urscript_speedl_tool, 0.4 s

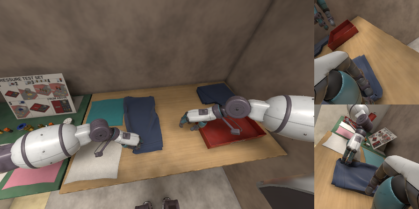R 167 538 285, -20 98 3, -96 -20 20, 23, tips 21 27 153, 22 89 155, 9 54 92. L -136 670 220, 5 100 1, -99 5 -11, 4, tips 22 -44 154, 30 -68 155, 6 -68 154. Base. Camera 695, 0 77 64, 100 0 0

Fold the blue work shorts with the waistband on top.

speedl(in_tool([0.000, 0.000, 0.000, 0.00, 0.00, 0.00]), a=5) # right
rq_move(204) # right
set_thumb([0.000, 0.000, 0.000]) # right
set_index([0.000, 0.000, 0.000]) # right
set_middle([0.000, 0.000, 0.000]) # right
speedl(in_tool([0.001, -0.003, 0.000, 0.00, 0.00, 0.00]), a=5) # left
rq_move(255) # left
set_thumb([-0.001, -0.008, -0.002]) # left
set_index([0.000, 0.013, -0.002]) # left
set_middle([0.000, 0.014, 0.000]) # left
set_base([0.000, 0.000, 0.000])
